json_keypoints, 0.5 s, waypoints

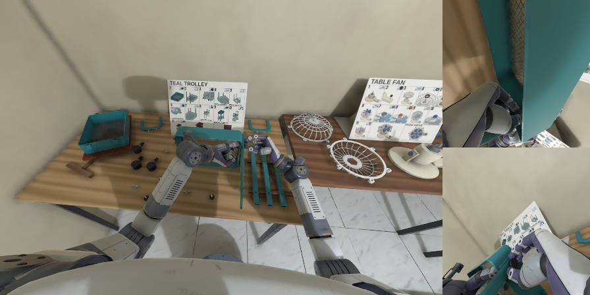R 554 -70 159, 3 100 0, 95 -2 32, 15, tips 15 30 124, 24 58 126, 6 61 125, -10 40 60, -21 39 54. L 541 -26 155, 52 -85 6, -11 0 99, 0, tips 14 -42 124, 17 -52 125, 7 -45 63, -10 -43 55, -22 -42 50. Base. Head 5 49. Camera 128 7 619, 65 5 -76, 8 -100 0
{"right": {"points": [551.1, -190.0, 159.4, 537.9, -69.6, 153.6, 570.6, -70.5, 164.7], "thumb": [14.6, 29.9, 124.1], "index": [23.7, 58.3, 125.5], "middle": [6.0, 60.6, 125.4], "ring": [-9.5, 40.0, 60.1], "little": [-21.1, 39.4, 54.2]}, "left": {"points": [477.7, 76.2, 147.6, 539.6, -25.8, 164.5, 541.7, -25.8, 144.6], "thumb": [13.9, -41.8, 123.6], "index": [16.7, -52.5, 124.9], "middle": [6.7, -44.7, 62.7], "ring": [-10.2, -43.4, 55.3], "little": [-22.0, -42.4, 50.2]}, "base": [0.0, 0.0, 0.000], "head": [0.082, 0.859]}

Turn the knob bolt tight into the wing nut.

{"right": {"points": [550.5, -188.7, 159.7, 543.9, -68.5, 161.7, 563.2, -69.0, 156.6], "thumb": [15.7, 39.0, 122.1], "index": [22.9, 53.8, 124.2], "middle": [6.1, 55.7, 123.4], "ring": [-10.5, 41.8, 56.7], "little": [-21.1, 40.4, 52.3]}, "left": {"points": [477.4, 75.6, 148.0, 539.3, -26.4, 165.0, 541.4, -26.4, 144.9], "thumb": [22.5, -57.1, 117.9], "index": [18.5, -38.5, 118.9], "middle": [6.7, -45.7, 61.7], "ring": [-10.4, -43.6, 56.0], "little": [-22.2, -42.6, 50.2]}, "base": [0.0, -0.1, 0.000], "head": [0.083, 0.859]}
